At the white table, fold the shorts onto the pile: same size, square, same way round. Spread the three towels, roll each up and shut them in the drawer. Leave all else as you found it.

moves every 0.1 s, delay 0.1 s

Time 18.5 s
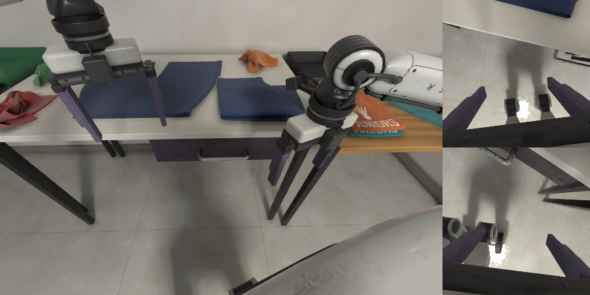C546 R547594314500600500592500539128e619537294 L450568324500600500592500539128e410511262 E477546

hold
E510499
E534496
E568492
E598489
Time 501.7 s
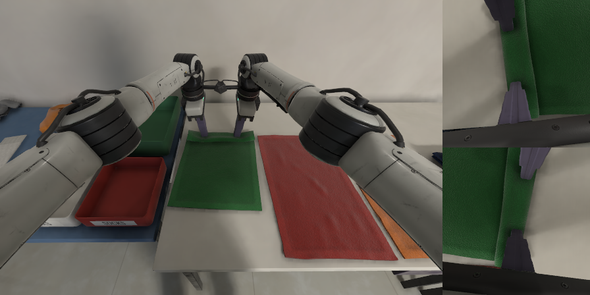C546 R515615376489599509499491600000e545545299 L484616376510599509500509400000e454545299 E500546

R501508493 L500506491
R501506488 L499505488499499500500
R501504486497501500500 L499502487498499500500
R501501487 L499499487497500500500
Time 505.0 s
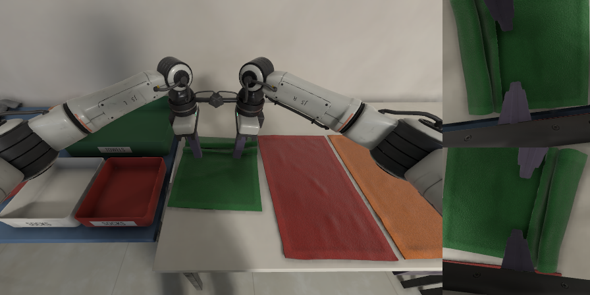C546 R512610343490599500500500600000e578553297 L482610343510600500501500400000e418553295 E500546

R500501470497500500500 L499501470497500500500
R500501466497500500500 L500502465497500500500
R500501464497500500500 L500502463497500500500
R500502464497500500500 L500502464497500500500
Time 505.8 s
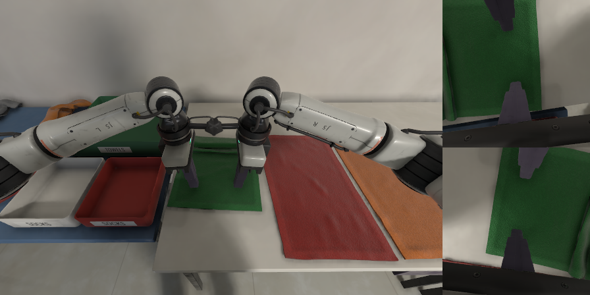C546 R512612313490599494500506600000e589560292 L481612313510599494501494400000e406560288 E500546

R500513490499500500500 L500513490
R500509497 L500509497
R500503499
hold
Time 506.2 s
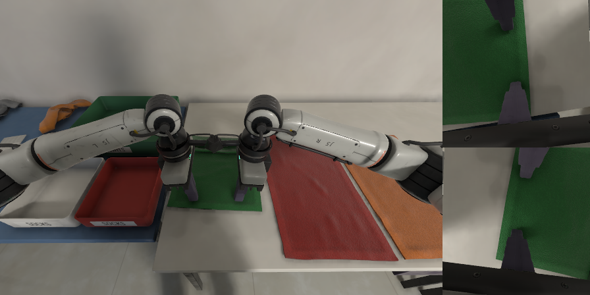C546 R512616309490599493500507600000e590562290 L481616309510599493501493400000e405562287 E500546

hold
L500500500
R500501500 L500501500
L500502500
R500502500 L500502500
L500502500
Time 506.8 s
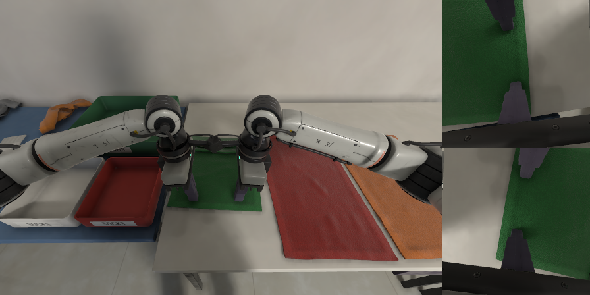C546 R512616309490599493500507600000e590562290 L481616309510599493501493400000e405562287 E500546

L501503500
R500501499 L501502499
R500501496 L501502496
R500502492 L501502492
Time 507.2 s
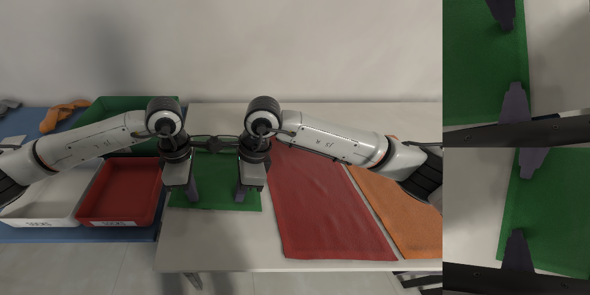C546 R512616308490599493500507600000e590562290 L482617309510599493501493400000e405562287 E500546

R501501488 L501501487
R502501486 L501501483
R502501484 L501501481
R502501482 L501501481
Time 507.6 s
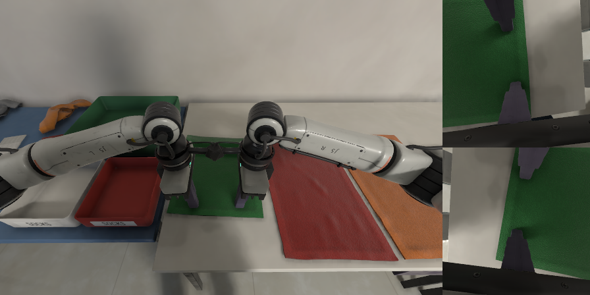C546 R513616303490599493500507600000e592563289 L482617302510599493501493400000e404563286 E500546

R502501481 L501501480
R502501481 L502501479
R502500481 L502501479
R502500481 L502500480
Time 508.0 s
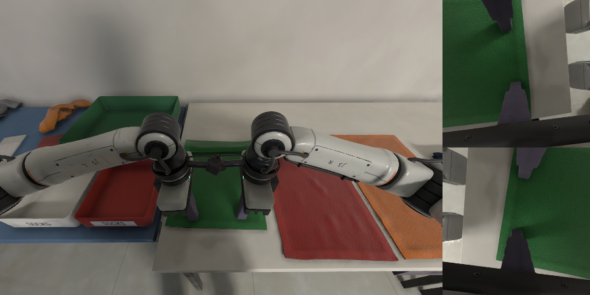C546 R514616296489599493500507600000e592567287 L483616295510599494501494400000e404565285 E500546

R502501482 L501501481
R502502487 L500501486500501500500
R501502494 L500501493
hold
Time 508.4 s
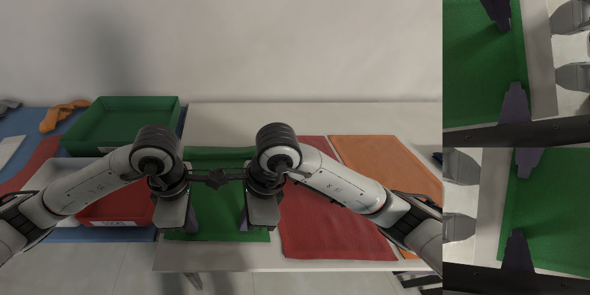C546 R514617289489599493500507600000e587584280 L483616288511599493500493400000e410582278 E500546

R500501500499499500500
hold
hold
R500498500500501503500e501508493 L500498500500499497500e501510492
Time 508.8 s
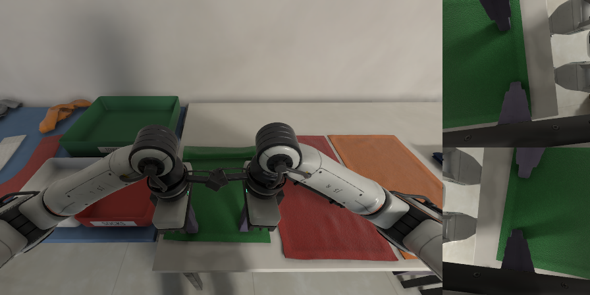C546 R514616289489599493499507600000e587584279 L483617288510599493500493400000e410583278 E500546

R500495500501501506500e507507491 L500495500500499494500e493507490
R500492501502501508500e517498493 L500491501501499491500e482495493
R501488505501501509510e524488497 L500488505501499490510e475486496
R503484517500501508507e523478504 L500485518501499492507e479478504
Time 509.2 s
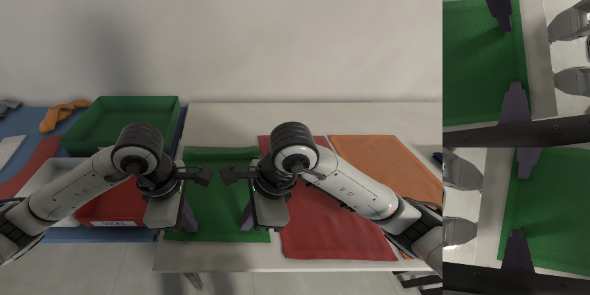C546 R514614289480598495500505600000e590585277 L483614288520598495501494400000e407584275 E500546

R504483529500501505510e518471511 L499483532500500495510e490476512
R503486536499500502500e505475514 L499485540499500498500e502481515
R502490539498500500506e496479516 L500490541498500501504e509482517
R500493539497500498500e490478518 L501493540497500502500e512479519
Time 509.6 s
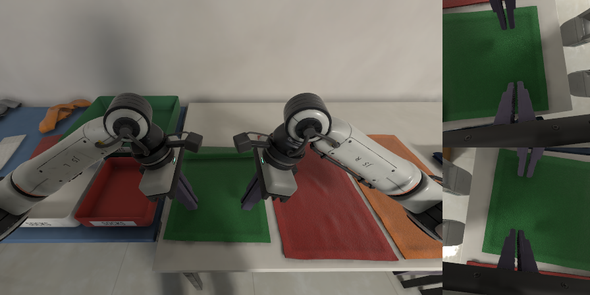C546 R516607302474596493500507600014e597575280 L483607302526596494501493400010e402575279 E500546

R500494540497500497505e487474520 L501494540497500503505e513475520
R499495541497499496500e483476519 L500495540497500504500e517477520
R499497541497500496504e480477518 L500497541497500504504e520478519
R500499541497500496500e477480517 L500499541497500504500e523480517
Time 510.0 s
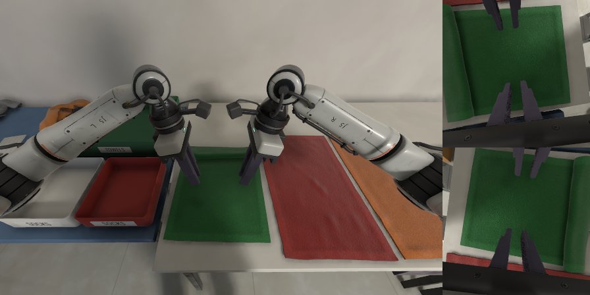C546 R515605320479597488499512599024e591565289 L483605320521597488501487401023e408565287 E500546

R500499541497500496500 L500500541497500504503
R500501541497500496500 L500501541497501504500
R500502540498499496505 L500502540498501503503
R500503536498499497500 L500502536498500503500
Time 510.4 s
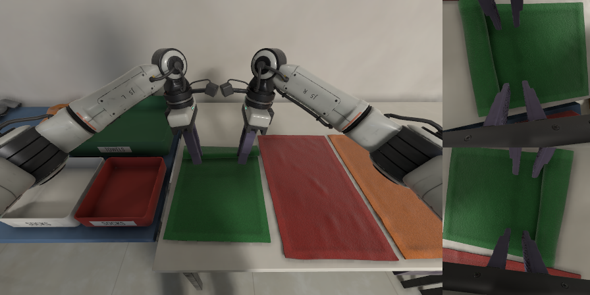C546 R515605337485597482500518598029e578556296 L483605337516597482500481402029e421556295 E500546

R500503533498500497500 L500503533498500503500
R500503529499500497500 L500503529499500503500
R499503522499499497500 L500503522499500503500
R500503517 L500503517
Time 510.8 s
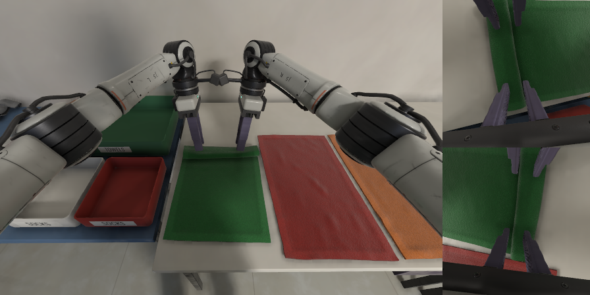C546 R515606351489597477500523597029e556545299 L483606351511597477501477403029e442546299 E500546

R500502510 L500503510
L500502504501500501500
R500501501
hold
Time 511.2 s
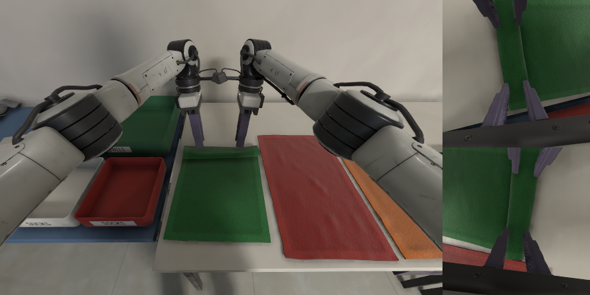C546 R515606354490597478500522597029e549543299 L483606354510597478501477403029e448544299 E500546

hold
R500503503501501500500 L499502503501500499500
R501506506502501502503 L499505506502500498503
R501509508504500504500 L499508508504500497500
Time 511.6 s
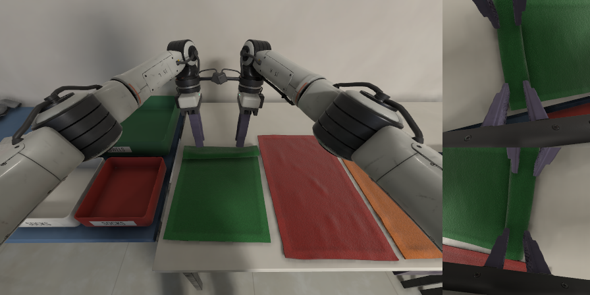C546 R516607355489597479500521598029e550543299 L483607355512597479501479402029e448544299 E500546

R501511508505501504500 L500511508506500496500
R500513505505501504500 L500513505505500496500
R499513502 L500513501503500497500
R500511500501500501500 L500511500
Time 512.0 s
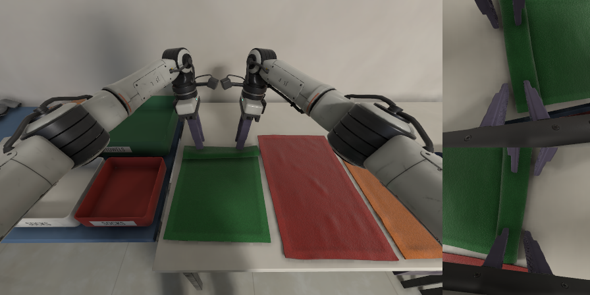C546 R516612357484598485500515599032e557548299 L483612357516598486500485401032e441548299 E500546

R500509500 L500509500
R501506500 L500506500
R500502500
hold
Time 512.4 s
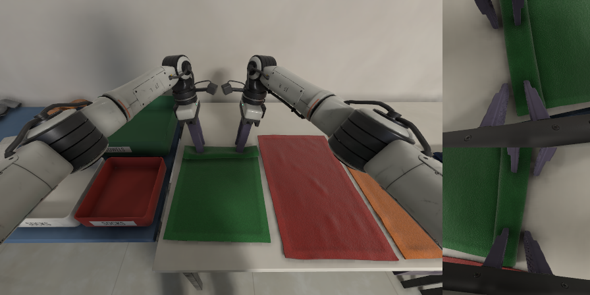C546 R516615358483598486500514599032e558550299 L482615357517598486500486401032e439551299 E500546

hold
R500501500501500501495 L500500500500499499495
R500500499501500501488 L500500500500499499488
R500500498 L500500498
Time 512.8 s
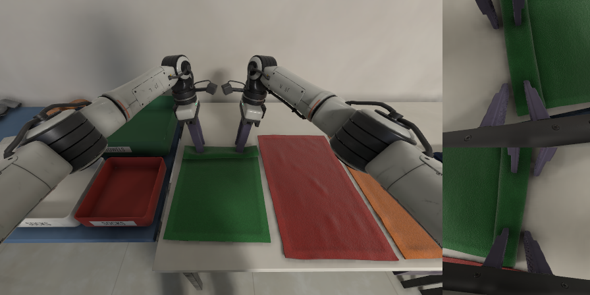C546 R516615358483598487500514599032e559551299 L482615357518597486501486401032e439551299 E500546

R500500497499500500482 L501500497499500500482
R500500497498500500500 L500500497
R500500497498500500495 L500501497499500500495
R500501497 L499501496498500500500
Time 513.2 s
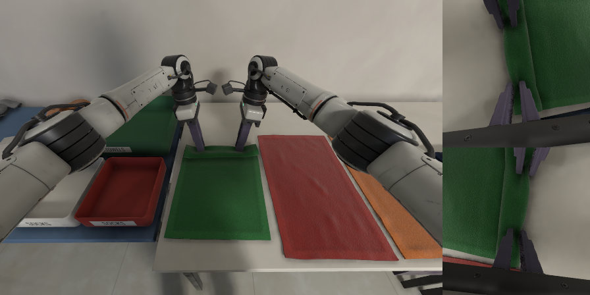C546 R516615356483597485500515599009e560551299 L483614356518597485500485401009e438551299 E500546

R500501497498500500497 L500501497497500500497
R500501497497500500500 L500501498
R500500498 L500500498498500500500
R500500498499500500500
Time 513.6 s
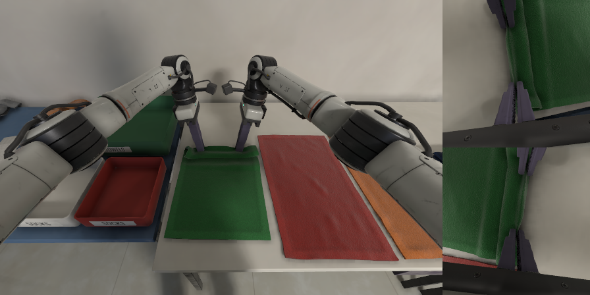C546 R516615355483597482500518598005e559550299 L483614355518597482501482402005e440551299 E500546

L500500499
R500501499
hold
hold
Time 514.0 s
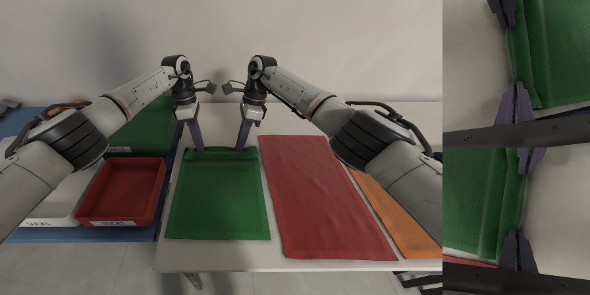C546 R516615355482597482500519598005e559551299 L483614355518597482501481402005e440551299 E500546

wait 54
R500498500 L500498499
R500494500501500500500 L500495499501500500500
R500491500502499500500 L500491500503500500500
R500489500503499500500 L500490500504500501500
